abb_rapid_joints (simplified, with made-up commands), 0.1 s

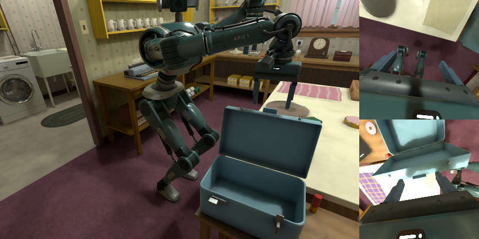R joints 97 41 -85 64 91 -101 -71, 574 -322 259, 1 0 -100, -100 -6 -1, 81. L joints 118 7 -90 81 -63 98 -105, 415 -34 365, 0 0 -100, 0 -100 0, 110. Torso joints 296. Camera 659 -935 501, -51 73 -46, 83 55 -4
T_ROB_R: MoveAbsJ [97.4,41.3,-85.4,63.8,90.9,-100.7,-70.8], v10, fine, tool0;
T_ROB_R: g_MoveTo 80.5;
T_ROB_L: MoveAbsJ [118.2,7.2,-89.8,80.5,-62.8,97.9,-104.7], v10, fine, tool0;
T_ROB_L: g_MoveTo 110.0;
Set_torso [296.3];

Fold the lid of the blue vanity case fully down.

T_ROB_R: MoveAbsJ [95.5,41.7,-85.4,64.8,90.3,-98.8,-70.5], v150, fine, tool0;
T_ROB_R: g_MoveTo 56.5;
